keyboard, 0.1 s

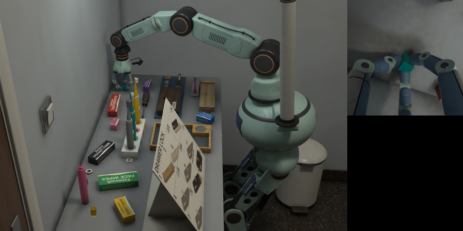R -239 1075 1980, 1 100 0, -16 0 -99, 16, tips 0 -15 146, 15 8 147, -14 8 146. Base. Camera 1099, 0 53 85, 100 0 0

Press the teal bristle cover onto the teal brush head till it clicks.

> x16 thumb 0 3 -2 index -3 -2 -3 middle 3 -2 -3
